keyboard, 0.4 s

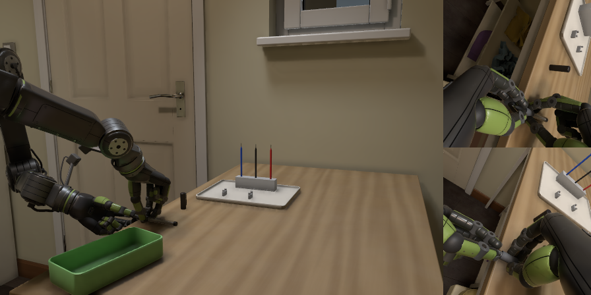R -178 302 859, -1 100 1, 50 0 87, 6, tips 14 34 124, 22 55 125, 4 54 124, -11 43 56, -22 42 51. L -216 306 871, 91 -1 -42, -29 -72 -63, 0, tips 14 -41 124, 24 -55 125, 6 -58 126, -10 -42 58, -21 -41 52. Base. Camera 317, 0 17 99, 100 2 0

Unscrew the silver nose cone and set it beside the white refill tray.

R> x6 L> r1 k20 j9 x1 thumb -1 0 0 middle -1 0 -1
